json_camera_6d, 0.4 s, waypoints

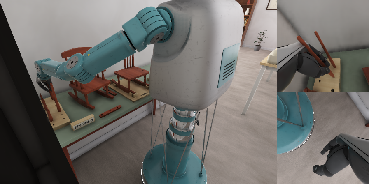R 450 261 1177, 50 87 -2, -56 34 76, 24, tips 15 19 124, 16 74 126, 6 43 74. L -537 -17 898, 8 70 71, 96 14 -25, 1, tips 15 -38 124, 24 -51 125, 6 -57 126. Base. Camera 1260, 0 -87 -49
{"right": {"position": [0.450, 0.261, 1.177], "rotation": [-0.665, 0.364, -0.652, -0.558, 0.338, 0.758], "gripper": 0.024, "thumb": [0.015, 0.019, 0.124], "index": [0.016, 0.074, 0.126], "middle": [0.006, 0.043, 0.074]}, "left": {"position": [-0.537, -0.017, 0.898], "rotation": [0.274, -0.702, 0.658, 0.958, 0.139, -0.250], "gripper": 0.001, "thumb": [0.015, -0.038, 0.124], "index": [0.024, -0.051, 0.125], "middle": [0.006, -0.057, 0.126]}, "base": [0.000, 0.000, 0.000]}

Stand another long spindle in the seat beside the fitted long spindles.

{"right": {"position": [0.450, 0.261, 1.177], "rotation": [-0.665, 0.364, -0.652, -0.558, 0.338, 0.758], "gripper": 0.025, "thumb": [0.015, 0.019, 0.125], "index": [0.016, 0.074, 0.126], "middle": [0.006, 0.043, 0.075]}, "left": {"position": [-0.535, -0.098, 0.852], "rotation": [0.287, -0.706, 0.648, 0.954, 0.152, -0.257], "gripper": 0.000, "thumb": [0.016, -0.047, 0.121], "index": [0.023, -0.048, 0.124], "middle": [0.006, -0.051, 0.123]}, "base": [0.000, 0.000, 0.000]}
